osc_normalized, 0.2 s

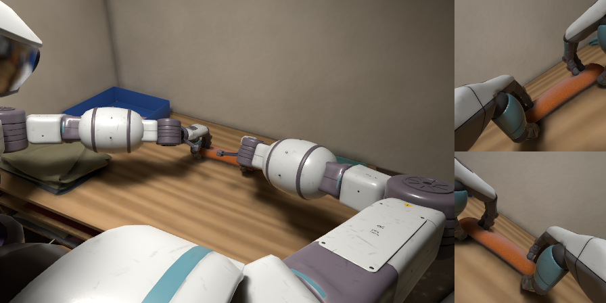R 840 -65 41, 31 9 -95, 94 15 32, 40, tips 21 28 153, 30 88 154, 5 88 154. L 839 118 33, 32 -6 -95, -94 7 -32, 40, tips 21 -28 153, 30 -89 155, 6 -89 155. Base. Camera 19 -249 683, 77 24 -58, 36 -93 9

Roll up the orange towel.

[-0.002, 0.001, -0.043, 0.000, 0.000, 0.000, 0.33, 0.000, 0.000, 0.000, 0.000, 0.000, 0.000, 0.000, 0.000, 0.000, 0.000, 0.000, 0.000, 0.000, 0.000, 0.000, 0.32, 0.000, 0.000, 0.000, 0.000, 0.000, 0.000, 0.000, 0.000, 0.000, 0.000, 0.000, 0.000]
